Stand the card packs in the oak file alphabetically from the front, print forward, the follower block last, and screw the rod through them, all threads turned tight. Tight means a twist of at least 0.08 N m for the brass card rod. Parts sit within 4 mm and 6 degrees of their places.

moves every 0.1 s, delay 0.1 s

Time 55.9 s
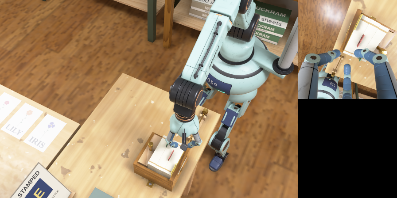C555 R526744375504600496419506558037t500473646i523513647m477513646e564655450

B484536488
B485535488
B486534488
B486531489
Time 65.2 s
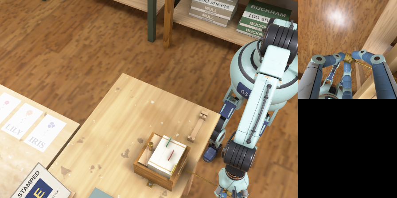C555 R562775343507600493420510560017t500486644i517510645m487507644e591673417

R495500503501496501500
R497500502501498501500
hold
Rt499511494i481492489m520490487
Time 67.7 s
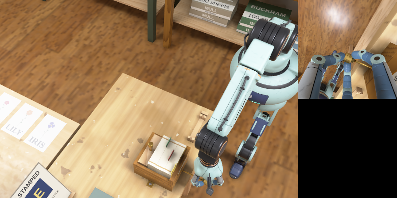C555 R543775353507600494418510556017t500486644i517510645m487507644e582674422

R483500510t498511494
R483500509t498510494
R486499507t498510495
R491499504t498510495
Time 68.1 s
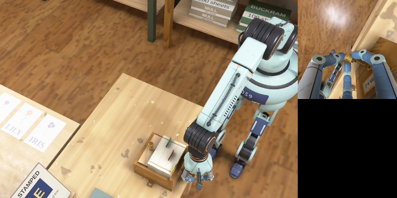C555 R535775358507600494418510556017t500486644i517510645m487507644e578675424

R496500502t498510495
Rt498510495
Rt498510495i482492490
Rt498510495
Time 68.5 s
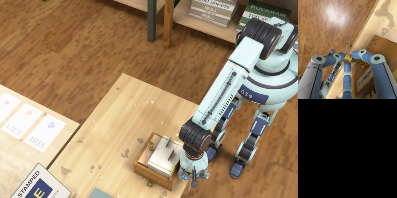C555 R533775359507600494418509556017t500486644i517510645m487507644e578675424

Rt499508496i486494493m517492490
Rt500503499i495498498m506497497
R500500500501500502500t500499500i501501500m499500500
R501499499503500504500t500497500i502502500m497502500
R501499499504500505500t500495500i504502500m496502500
R501500499505499508500t500488501i508505501m491505501
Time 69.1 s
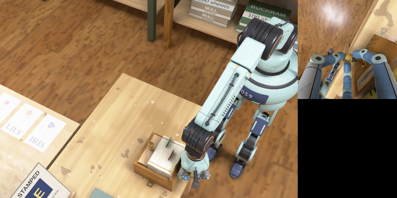C555 R533774359503600497417505556022t500484644i520511645m485509644e579675424

R502501500507499512500t500489502i506504501m491505502
R503501499510499517500i503502501
R503501498513499520500t500496501
R504502498515499524500m498501501
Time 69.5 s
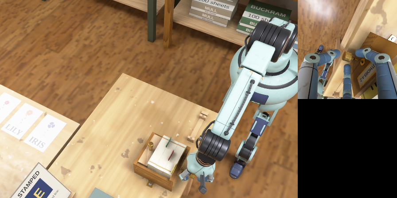C555 R533775359480597511419477553041t500472646i525515646m476513646e586675419

R503502498517498526500
R503503498521491525500
R503504498527483522500
R503504498535475517500
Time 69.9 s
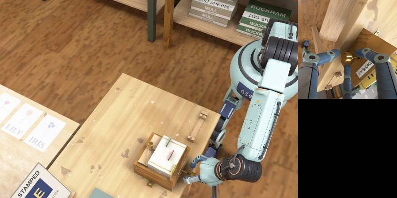C555 R533775359445577533429436529042t500471646i525514646m475514647e594683408

R502504499543471512500
R502505499549473509500
R502505499552477508500
R501505500552482505500
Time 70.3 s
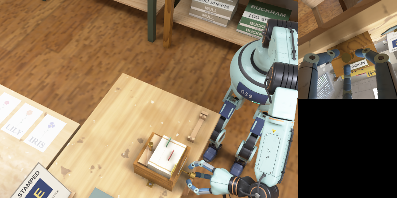C555 R534776358422544545439430462042t500471646i525514646m475514647e599696400

R500505501552486501500
R500505501550490496500
R500504501546494493500
R500503501537497493500
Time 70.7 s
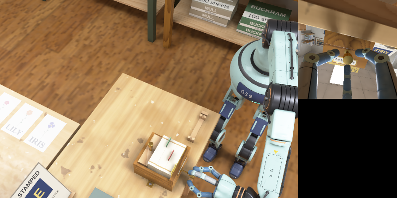C555 R533776358413507549451488414042t500471646i525514646m475514647e602718394

R500502501530498492500
R500501501534499486500
R500500500541500479500
R500500500545500476500
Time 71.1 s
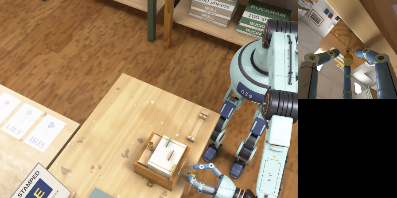C555 R534776358412500548457544421042t500471646i525514646m475514647e602721394

R500500501546500475500
R500500501546500475500
R500500500546500475500
R500500500546500475500
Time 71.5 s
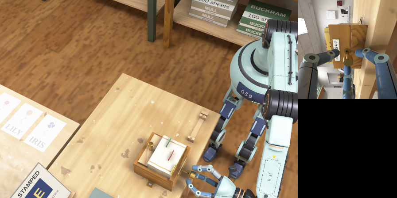C555 R534776359412500548485595473042t500471646i525514646m475514647e602721394

R500501500546500475500
R500500500546500474500
R500500500546500475500t500504500i496498500m504498500
R500500500546500475500
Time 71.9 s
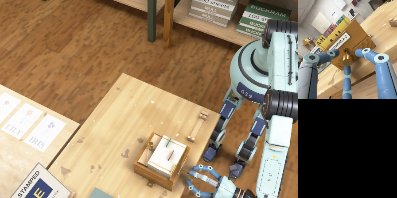C555 R534776359412500548522589540041t500472646i525514646m475514647e602721394

R500500500543500476500t500501500i499500500m501500499
R500500500527500485500t500505498i494496498m508496497
R500500500509499495500t500500501i500500501m501500500
Rt500506498i492495497m509495497
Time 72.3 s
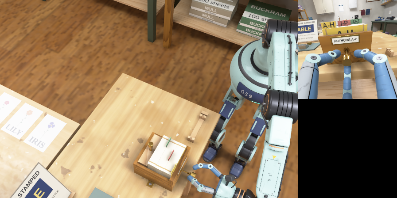C555 R534777359412500548539558571030t500476646i520511646m481511645e602721394

R500500500500500500500t500512495i486492493m514492493
Rt500499500i501501500m498501501
Rt500495502i506503503m493504503
Rt500496502i503502502m497502502
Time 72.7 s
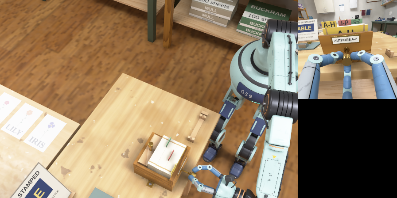C555 R534777359412500548539558572026t500478645i517510645m482510645e602721394

R504500499t500506498i492495497m508495497
R506501497t500514494i483490491m518490491
R504501498t500502501i499499501m501499501
Rt500497501i503502502m498501501
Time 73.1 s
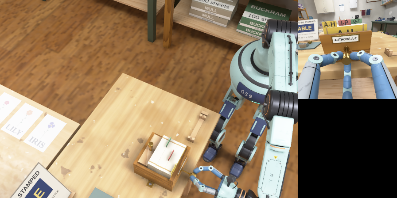C555 R535777358412500548539558571017t500481644i513507643m486508644e603721394

Rt500504499i496498499m505496498
R498500501t500511495i487492493m514491492
R495499502t500508496i490494494m511493494
R492499504t500508497i490494495m511494495
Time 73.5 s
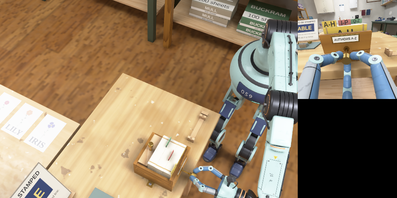C555 R535777358412500548539558571017t500481645i513507644m486508645e603722394

R491499505
R490499505
R491500505
R492500504
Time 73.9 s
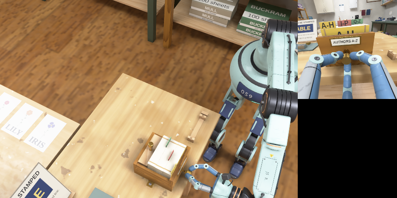C555 R530776360412500548539558571017t500481645i513507644m487508645e601720394

R495500502
hold
hold
hold
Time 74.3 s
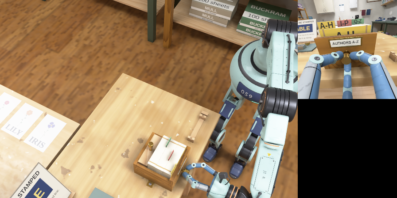C555 R529776361412500548539558571017t500481645i513507644m487508645e600720395

R500500500480500511500
R500500500460500522500t500509496m510493494
R500500500453500526500m511492494
R500500500452500526500t500511495i488493493m513491492
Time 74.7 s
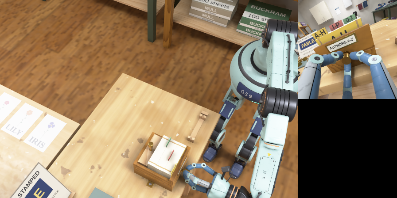C555 R529777361412500548519592535017t500481645i513507644m487508645e600720395

R500500501452500526500t500513494i486492492m514490491
R500500501452501526500i485492491m515490490
R500500500452501526500
R500499501452501526500
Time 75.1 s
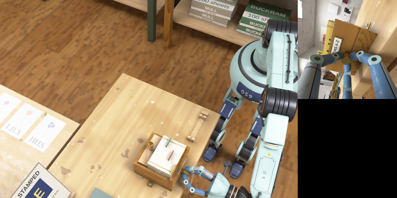C555 R529777361412500548480591464016t500482645i512507644m487508645e600720395

R500499501452500526500
R500500501452500527500
R500500502452501526500
R500500502452501526500i487490491m516488489
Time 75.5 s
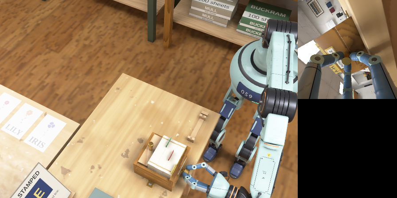C555 R529777361412500548456541420016t500483645i512508644m486509645e600720395

R501500502452500526500
R501500502452500526500
R501500502452501526500
R501501502452501526500
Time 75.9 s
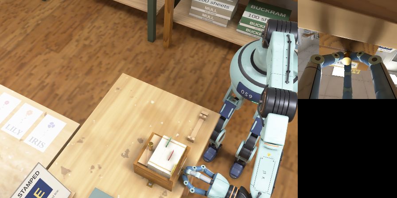C555 R528776361412500548456460420016t500483645i512509644m487509645e600720395

R501501502452500526500
R501501502452500526500
R501501502452501526500
R500501502452501526500t500508496i488492493m512491493
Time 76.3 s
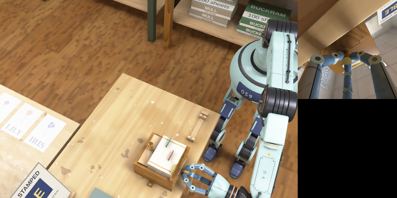C555 R528776361412500548489402481016t500483645i513508644m487509644e599720395

R500502502453500526500t500503499i496497498m504497498
R500502502456500524500t500499500i501501500m499501500
R501502501475500513500t500497500i501501500m497501500
R501501501498500501500
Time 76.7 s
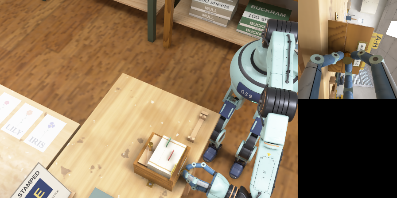C555 R529776361412500548520409537021t500482645i516510645m487511645e599720395

R500500501522500488500t500499500
R500500501541500477500
R500501500550500473500
R500501500551500472500i498498499
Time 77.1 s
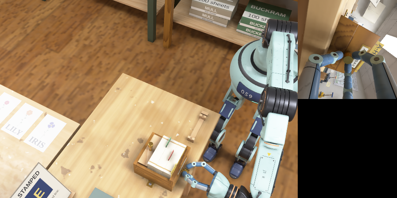C555 R529776361412500548493401487023t500480645i516512646m485511645e599719395

R500500500551500472500
R500500500551500472500i498497498
R500500500551500472500
R500500500551500472500i498497498
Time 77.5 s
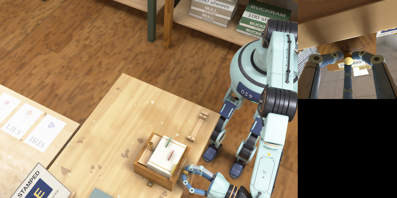C555 R529777361412500548462439431023t500480645i516511645m484511645e599720395

R500500500552500472500
R500500500551500472500
R500500500551500472500
R500500500551500472500m502499500
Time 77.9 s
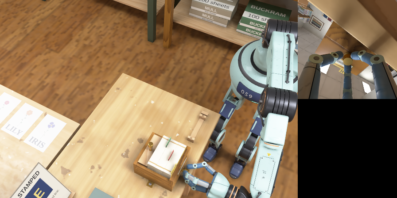C555 R529776361412500548455534418022t500480645i515509644m483511645e599720395

R500500500550500473500i499499500m502499499
R500500500550500473500i500500501m503499499
R500500500551500472500i501501501
R500501500551500472500
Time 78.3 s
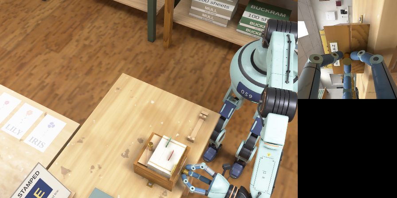C555 R529776361412500548484594470022t500480645i515509644m484510645e599720395

R500500500551500472500m503499499
R500500501551500472500
R500500500551499472500m502500499
R500500500551499472500
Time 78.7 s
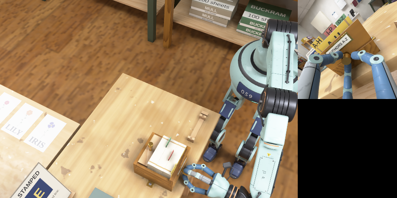C555 R529777361412500548524586544021t500480645i515509645m485510644e599720395

R500500500551500472500m501500500
R500500500551500472500m499500500
R500500500551500472500t500501499
R500500500551499472500t500497501i500499502m499498502
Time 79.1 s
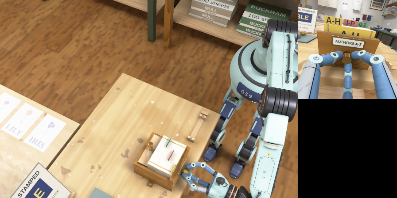C555 R529776361412500548547527584021t500480645i515510645m486510644e599720395

R500500500551499472500
R500500500547500474500i499499502
R500501500529500484500i497498501m503498501
R500500500510500495500i500499500
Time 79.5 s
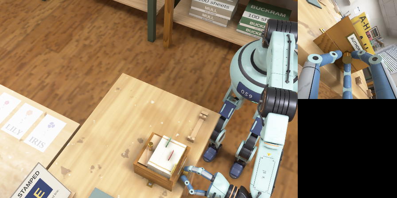C555 R529776361412500548541449575024t500477646i516510647m485509646e599720395

R500500500i500499499m504498500
Rm505497500
Rt500503499i493496497m505497497
Rt500509497i485491493m512493493
R500500500492500504500t500515494i479487488m518490487
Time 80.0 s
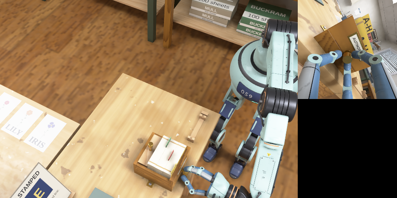C555 R529777361412500548541445573020t500478646i516509647m488507647e599720395

R500500499472500515500t500513494i478487487m519489487
R500500499456500524500
R500500499449500528500
R500500499448500529500m519491488
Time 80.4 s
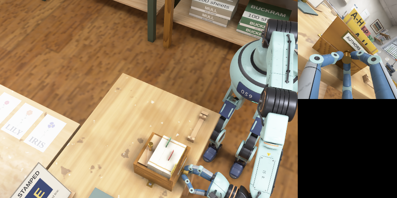C555 R528777362412500548548484586016t500481645i514508646m488505646e599719395

R500499500449500529500m520492488
R501499500449500528500
R501499500448500528500
R501499501449501528500
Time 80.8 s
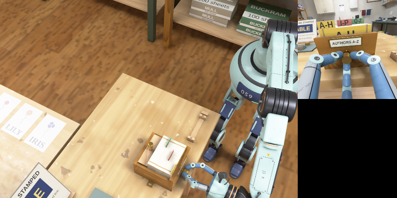C555 R528777361412500548535567565016t500481645i513508646m488505646e599720395

R501499501448501528500
R501499502449500528500i481489488
R502499502449501528500
R502499502448501528500
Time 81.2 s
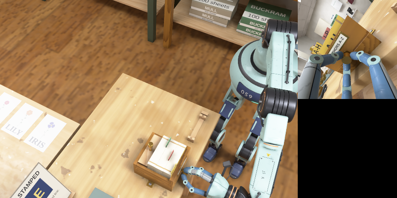C555 R528777361412500547492599487016t500481645i512508646m487505646e599720395

R502500503448501528500
R502500503449501528500
R502500503449501528500
R502501503448501528500
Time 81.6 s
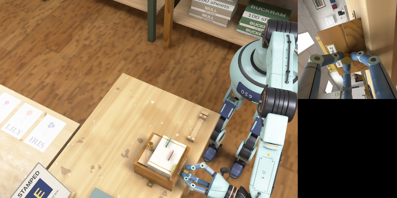C555 R528776361412500548461560430016t500482644i512509646m487507646e599720395

R502501503449501528500t500510495i482487488
R502501503449501528500
R502502502449500528500
R501502502449500527500t499509496m521489487
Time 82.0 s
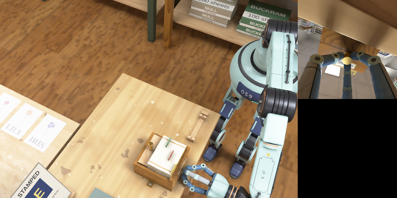C555 R528776361412499548455464418016t500483644i513509646m487508646e599720395

R501502502449500527500m522489486
R501502502449501527500
R501503502449501527500i480488487
R501503501449500528500t500505497i487492493m513493492
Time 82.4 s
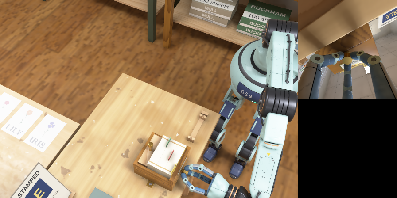C555 R528776361413500548485405472016t500483645i514508646m488508646e599719395

R501503501449500528500t500501499i497499499m502498499
R500502501457500523500t500498500i501501500m498501500
Rt500496500i502502500m496501500
R500501500505500497500m496501500
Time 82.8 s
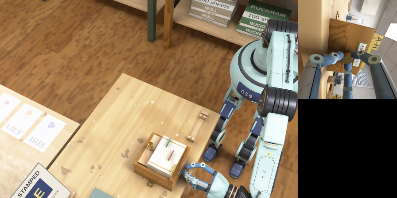C555 R528776361412500548519408534019t500482645i516509647m488509646e599719395

R500501500529500484500t500498500
R500501500544500475500t500502500
R500500500550500472500i500500499
R500500500551500472500i500500499
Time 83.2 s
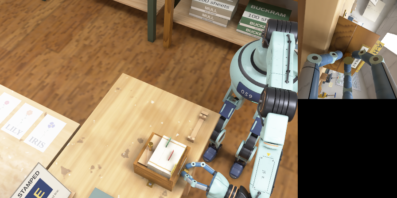C555 R528777361412500548495401491024t500480644i517511647m484510646e599719395

R500500500551500472500
R500500500551500472500
R500500500551499472500
R500500500551499472500
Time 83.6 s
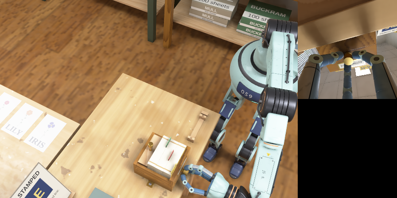C555 R528776361413500549459445427023t500481644i517511646m483510647e599719395

R500500500551500472500
R500501500551500472500
R500501500551500472500
R500500500551500473500m502500499
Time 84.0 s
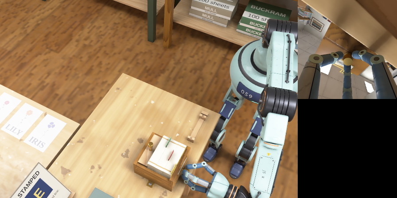C555 R528777361412500548454529416024t500481644i517511646m482510647e599719395

R500500500551500473500
R500500500551500472500
R500500501551500472500m503500499
R500500500551500472500
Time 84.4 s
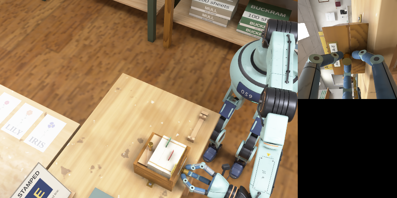C555 R528776361412500548477588458024t500481644i517511646m483510646e599720395

R500500500551500472500
R500500500551500472500
R500500500551499472500t500501500m501500500
R500501500551499472500
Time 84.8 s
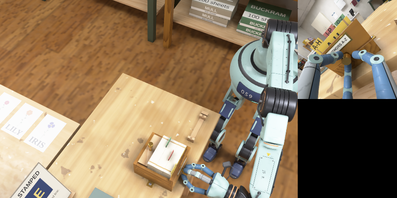C555 R528776362412500548523588541023t500480645i517511646m485510646e599719395

R500500500551500473500m499500500
R500500500551500472500
R500501500551500472500t500502499
R500500500551500472500t500497502i497497501m502497501
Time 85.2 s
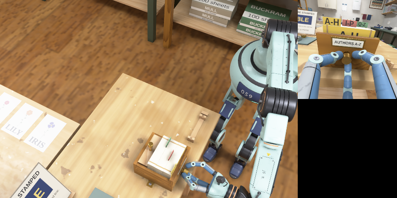C555 R528776361412500548546531583023t500480645i517511646m485510646e599719395

R500500500551500472500
R500500500543500476500i497497500
R500500500522499487500i499499499m505497500
R500500500506499496500t500499500m505497500
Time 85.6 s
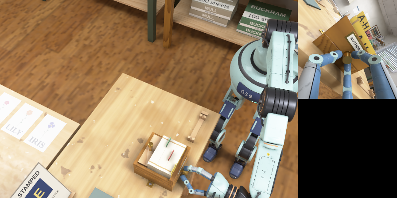C555 R528777362413500548541447574022t500478647i516510647m486508647e599719395

R500500500501500500500m505497499
Rt500505498i494496498m505497497
Rt500511496i487492494m511494493
R500500500495500503500t500516493i481488489m518490488
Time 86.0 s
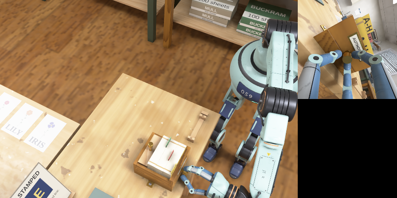C555 R528776362412500548540445573021t500478647i516510647m488507647e599719395

R500500499476500513500t500514493i479487487m520489486
R500500499458500523500
R500500499450500527500t500513494
R500500499449500528500
